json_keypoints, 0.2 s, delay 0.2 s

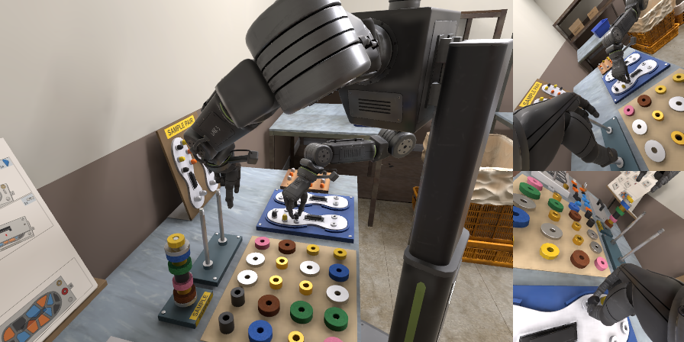R 269 72 53, 0 0 -100, 26 96 0, 5, tips 13 27 103, 13 51 104, 6 38 53, -9 36 47, -18 35 43. L 263 342 238, 0 0 -100, -54 84 0, 38, tips 13 -5 104, 12 -73 105, 5 -36 63, -9 -33 55, -18 -33 50. Base. Camera -195 779 572, 61 -69 -40, -76 -65 -3
{"right": {"points": [269.2, 72.5, 172.6, 265.7, 60.4, 52.6, 272.2, 84.1, 52.5], "thumb": [12.7, 27.1, 103.3], "index": [13.1, 50.9, 104.2], "middle": [5.8, 37.7, 53.0], "ring": [-8.9, 35.8, 47.1], "little": [-18.5, 35.0, 42.9]}, "left": {"points": [263.3, 342.2, 357.7, 247.6, 366.1, 237.6, 278.6, 317.5, 237.7], "thumb": [12.6, -4.6, 104.3], "index": [12.4, -73.5, 105.2], "middle": [5.5, -36.2, 62.6], "ring": [-8.8, -33.4, 55.2], "little": [-18.3, -32.6, 49.9]}, "base": [0.0, 0.0, 0.000]}

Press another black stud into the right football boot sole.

{"right": {"points": [266.8, 72.1, 161.7, 264.0, 62.1, 41.8, 269.3, 81.4, 41.7], "thumb": [16.6, 56.2, 89.3], "index": [19.2, 22.7, 89.1], "middle": [5.8, 37.7, 52.4], "ring": [-9.1, 35.9, 46.8], "little": [-18.2, 35.1, 43.0]}, "left": {"points": [263.2, 342.1, 357.7, 247.6, 366.0, 237.7, 278.5, 317.5, 237.8], "thumb": [12.2, -3.9, 104.3], "index": [12.2, -74.2, 105.3], "middle": [5.5, -36.2, 62.7], "ring": [-8.8, -33.4, 55.3], "little": [-18.1, -32.6, 50.0]}}
